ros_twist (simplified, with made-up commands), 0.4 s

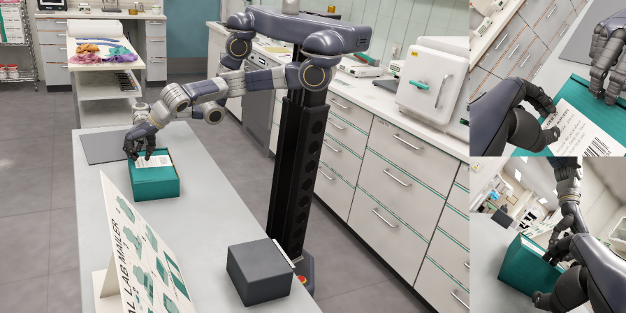R 506 -112 909, 25 70 -67, 20 64 74, 48, tips 15 17 125, 24 79 126, 6 81 126, -9 40 66, -22 39 59. L 574 -22 947, 0 0 -100, -78 63 0, 20, tips 15 -29 125, 24 -64 125, 6 -65 126, -10 -41 66, -21 -39 60. Base. Camera 983 1010 1519, -54 -71 -46, -82 57 7

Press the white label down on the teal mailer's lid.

right_twist: {linear: {x: 0.000, y: 0.001, z: 0.000}, angular: {x: 0.00, y: 0.00, z: 0.00}}
right_gripper: {position: 0.032}
right_thumb: {thumb_x: 0.000, thumb_y: 0.000, thumb_z: 0.000}
right_index: {index_x: 0.000, index_y: -0.006, index_z: 0.000}
right_middle: {middle_x: 0.001, middle_y: -0.008, middle_z: -0.002}
right_ring: {ring_x: 0.000, ring_y: 0.000, ring_z: 0.000}
right_little: {little_x: 0.000, little_y: 0.000, little_z: 0.000}
left_twist: {linear: {x: -0.042, y: 0.012, z: -0.034}, angular: {x: 0.00, y: 0.00, z: 0.00}}
left_gripper: {position: 0.020}
left_thumb: {thumb_x: 0.000, thumb_y: 0.000, thumb_z: 0.000}
left_index: {index_x: 0.000, index_y: 0.000, index_z: 0.000}
left_middle: {middle_x: 0.000, middle_y: 0.000, middle_z: 0.000}
left_ring: {ring_x: 0.000, ring_y: 0.000, ring_z: 0.000}
left_little: {little_x: 0.000, little_y: 0.000, little_z: 0.000}
cmd_vel: {linear: {x: 0.000, y: 0.000}, angular: {z: 0.000}}
